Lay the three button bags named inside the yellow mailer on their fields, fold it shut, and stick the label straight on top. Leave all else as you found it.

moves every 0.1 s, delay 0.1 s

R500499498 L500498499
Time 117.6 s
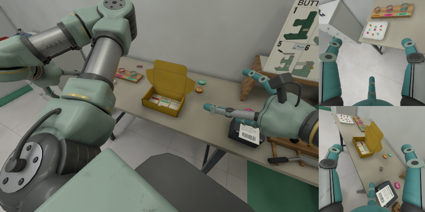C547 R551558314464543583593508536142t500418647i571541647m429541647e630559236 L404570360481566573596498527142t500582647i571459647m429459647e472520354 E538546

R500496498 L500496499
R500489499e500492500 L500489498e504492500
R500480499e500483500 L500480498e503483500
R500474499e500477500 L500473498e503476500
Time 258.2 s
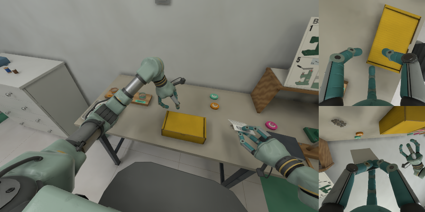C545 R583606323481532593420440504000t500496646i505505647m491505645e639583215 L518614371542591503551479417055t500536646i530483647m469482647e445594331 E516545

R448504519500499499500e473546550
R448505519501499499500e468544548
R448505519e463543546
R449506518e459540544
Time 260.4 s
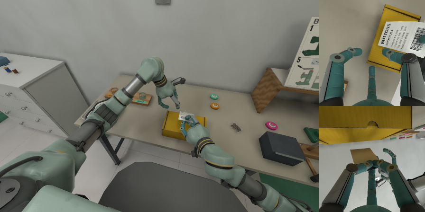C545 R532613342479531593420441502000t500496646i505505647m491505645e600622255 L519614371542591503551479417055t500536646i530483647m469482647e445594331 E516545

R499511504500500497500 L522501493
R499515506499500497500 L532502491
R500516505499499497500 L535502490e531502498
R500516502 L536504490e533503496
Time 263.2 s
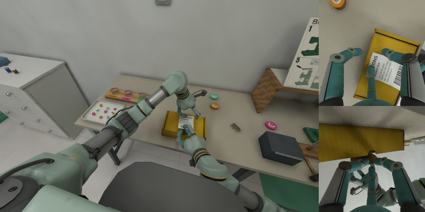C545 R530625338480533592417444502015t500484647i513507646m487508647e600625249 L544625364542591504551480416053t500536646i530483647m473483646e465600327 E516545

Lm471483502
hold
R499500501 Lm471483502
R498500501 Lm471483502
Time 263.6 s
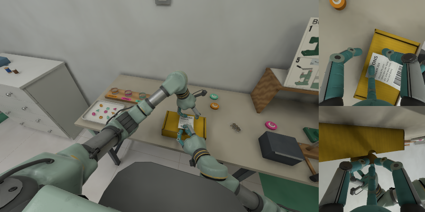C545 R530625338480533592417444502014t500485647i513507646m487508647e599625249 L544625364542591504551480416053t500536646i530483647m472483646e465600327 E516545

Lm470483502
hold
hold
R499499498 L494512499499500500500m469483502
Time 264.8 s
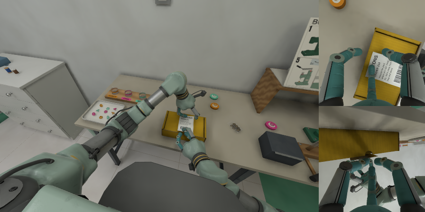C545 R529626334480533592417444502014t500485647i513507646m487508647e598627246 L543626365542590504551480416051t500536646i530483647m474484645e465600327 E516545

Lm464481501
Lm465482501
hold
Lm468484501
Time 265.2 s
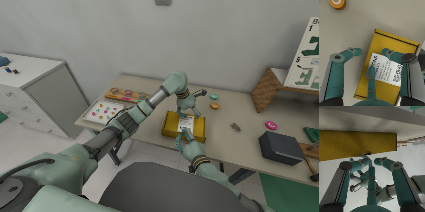C545 R529625332480533592417444502014t500485647i513507646m487508647e598627245 L544625364542591504551480416056t500536646i530483647m468482645e466600326 E516545

R501499500 L496508500m470485502
R511497498500498500500 L498500500m471485502
R523495496500496500500t500496500i504502500m497502500 L499492498m472485502
R538492496500490501500t500488500i511506500m489506500 L498492488m475486501
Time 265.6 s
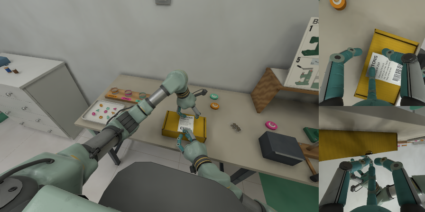C545 R532625331478533592417444500016t500484647i514508646m486508647e603625243 L544623364542591503551480416061t500536646i530483647m461478648e466599327 E516545

R546491495500484502500t500480500i517510500m483510500e574439483 L496498478m481490500
R549490496500480502500t500482500i516510500m484509500e576426481 L495509479m490496500
R548490496500479502500e564424481 L495517487m495501501
R550487498500480502500i505503500m495503500 L496519494m498503501
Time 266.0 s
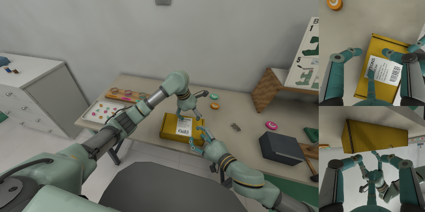C545 R548622330458532585420443482056t500463647i531518646m469518647e628602236 L542623359541591504551481416066t500536646i530483647m457470648e463601326 E516545

R553484500500481502500 L498517497m498505502
R554480501500485502500 L502509497m497506502
R551479501500489502500 L505499497m497507503
R548478501500493502500 L504496490m498508502
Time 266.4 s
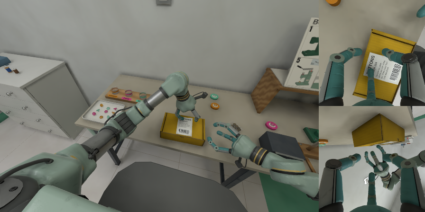C545 R567616330442532575426442467059t500462647i533519646m468519647e641576231 L542624359540592504551481416060t500536646i530483647m463477648e464600327 E516545

R545477500500496501500 L498496480m499507502
R533480498 L493502478m502505500e490514492
R516488498 L492510485m503503500
R503495499 L495513494m505501498
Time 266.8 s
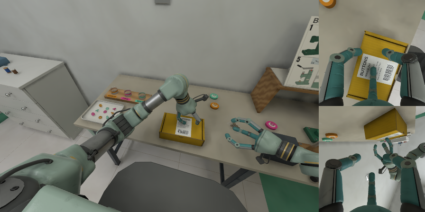C545 R580610329439531573428441465059t500462647i533519646m467519647e644562228 L541624353542591503551480416056t500536646i530483647m466484648e460604324 E516545

R499499500 L497512498m503499499
L500503500
L502491500m496495502
L501486493m494494503
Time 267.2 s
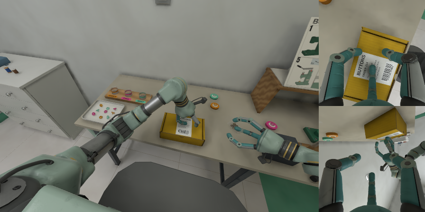C545 R580610329439531573428441465059t500462647i533519646m467519647e644562229 L541626352542591503551479417051t500536646i530483647m473487645e460605324 E516545

L497489483
L493500479m499499500e494507495
L493511486m501501499e496514490
L495514494
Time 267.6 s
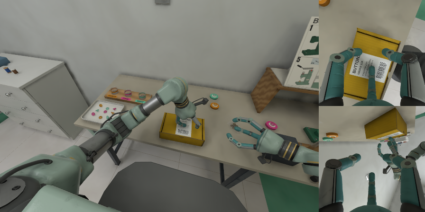C545 R580610329439531573428441465059t500462647i533519646m467519647e644562228 L540624347542591503551479417055t500536646i530483647m469482647e458604324 E516545

L497510499
L500501500
L502490500m495497503
L501486494m493496503
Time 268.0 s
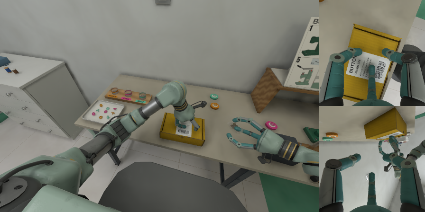C545 R580610329439531573428441465059t500462647i533519646m467519647e644562229 L539626347542591503551479416051t500536646i530483647m474485645e457607323 E516545

L497489483
L494500481m499500500
L494511486m501501500e496513490
L495514495e500514489
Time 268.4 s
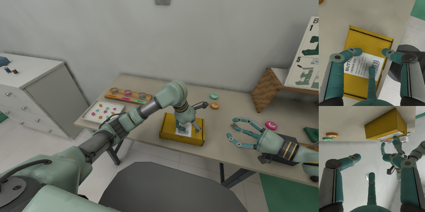C545 R580610329439531573428441465059t500462647i533519646m467519647e644562228 L538625342542591503551479416055t500536646i530483647m468482647e455607323 E516545

L497510499
L497499501
L496486502m495497502
L488470507m493496502
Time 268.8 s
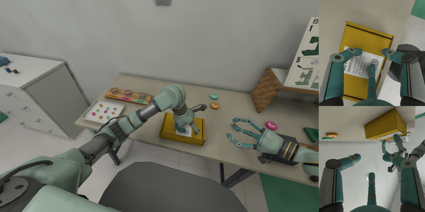C545 R580610329439531573428441465059t500462647i533519646m467519647e644562229 L537625342542591503551479417053t500536646i530483647m472484646e454607323 E516545

L478458512m496498501e483469522
L467454516m499500500e475466522
L461456518m501500500e470466519
L458459520e467467516
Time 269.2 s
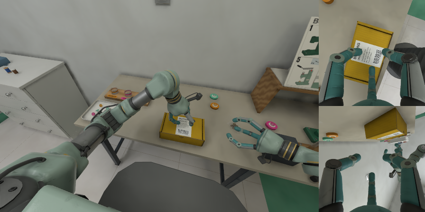C545 R580610329439531573428441465059t500462647i533519646m467519647e644562228 L527611347542591503551479417055t500536646i530483647m469482647e446596330 E516545

L456461521m501500500e466468513
L457464521e467471509
L460468519e470474506
L470477514
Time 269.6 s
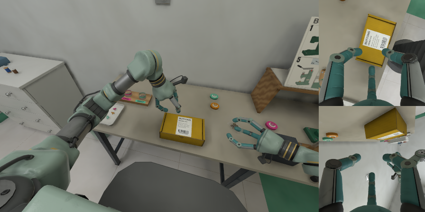C545 R580610329439531573428441465059t500462647i533519646m467519647e644562228 L512598355542590503551479416055t500536646i530483647m469482647e433585334 E516545

L483488507
hold
hold
hold
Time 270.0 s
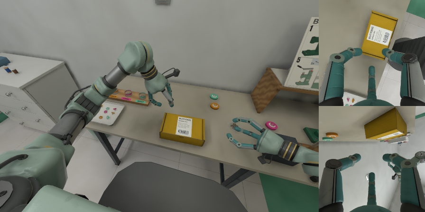C545 R580610329439531573428441465059t500462647i533519646m467519647e644562228 L508595357542591503551479417055t500536646i530483647m469482647e430582334 E516545

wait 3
R498498499
hold
R498498499
hold
hold
L501500498
L510507491
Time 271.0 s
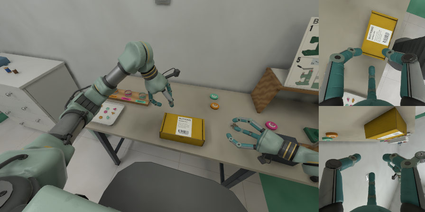C545 R580610329439531573428441465059t500462647i533519646m467519647e644562228 L509595357542591503551479416055t500536646i530483647m469482647e430582334 E516545

L522517483
L531524476500499500500e526524495
L535526474e531527493
L536528473e532528491
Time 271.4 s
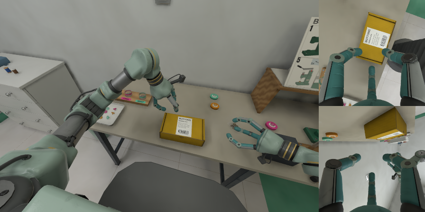C545 R580610329439531573428441465059t500462647i533519646m467519647e644562228 L517601351542591503551479417055t500536646i530483647m469482647e438589333 E516545

L536529474500499500500e532527490
L535530475e532528487
L532532477e531530483
L525535483e525532480
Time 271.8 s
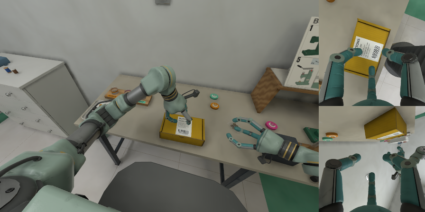C545 R580610329439531573428441465059t500462647i533519646m467519647e644562228 L530612342542591503552479417055t500536646i530483647m469482647e449598329 E516545

L517536489e517533477
L507531494
L501522498
L497514499
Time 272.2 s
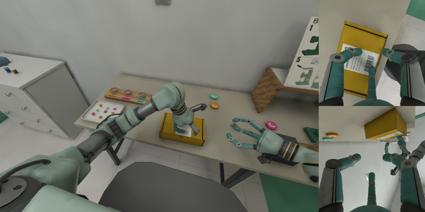C545 R580610329439531573428441465059t500462647i533519646m467519647e643562228 L536624338542591503552479417055t500536646i530483647m469482647e452607323 E516545

hold
L500498499
L502489500m493496503
L502481500m492496503
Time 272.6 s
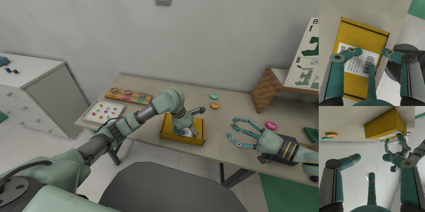C545 R580610329439531573428441465059t500462647i533519646m467519647e644562229 L536627338542591503552479417051t500536646i530483647m475485645e453609322 E516545

L499475500m496498501
L492469503m500501500e496479515
L484464507t500504500i504497499m498499499e490475517
L474462513t500512500i511493499m490494499e481472518
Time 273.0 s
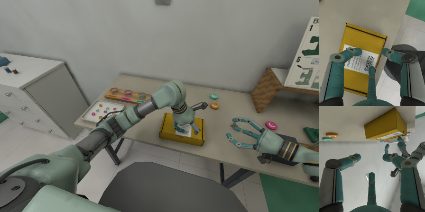C545 R580610329439531573428441465059t500462647i533519646m467519647e644562228 L535618339542591503552479417056t500536646i531483647m468482647e451600327 E516545

L466463517t500516500i515491500m486492500e472470517
L460465520e463467515
L457467521e459464513
L456468523e459467509
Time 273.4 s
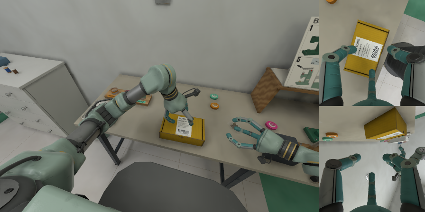C545 R580610329439531573428441465059t500462647i533519646m467519647e644562228 L525606344542591503552479417085t500551646i544475647m456475647e443592332 E516545

L457471522t500501500e464472505
L459473521e469479501
L464477519
L476485512
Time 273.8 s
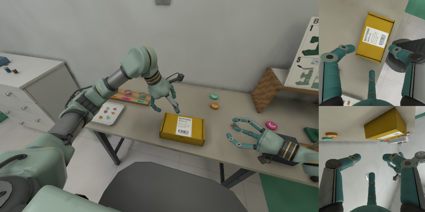C545 R580610329439531573428441465059t500462647i533519646m467519647e644562228 L510596352542591503552479417089t500553646i546473647m454474647e429581334 E516545

hold
hold
hold
hold
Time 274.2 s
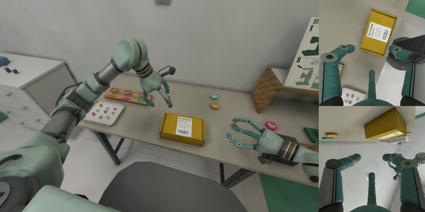C545 R580610329439531573428441465059t500462647i533519646m467519647e644562228 L504592356542591503552479417089t500553646i546473647m454474647e424578334 E516545

hold
hold
hold
hold
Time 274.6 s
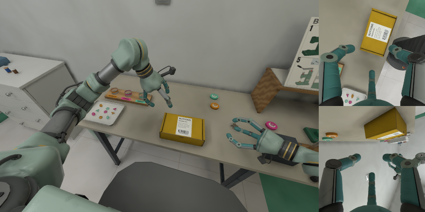C545 R580610329439531573428441465059t500462647i533519646m467519647e644562228 L504593356542591503552479417089t500553646i546473647m454474647e424578334 E516545

hold
hold
hold
hold
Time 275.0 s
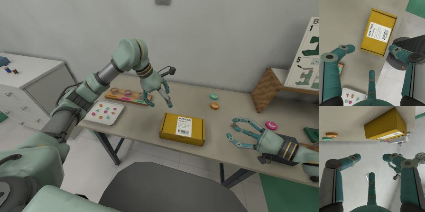C545 R580610329439531573428441465059t500462647i533519646m467519647e644562228 L504593356542591503552479417089t500553646i546473647m454474647e424578334 E516545

done
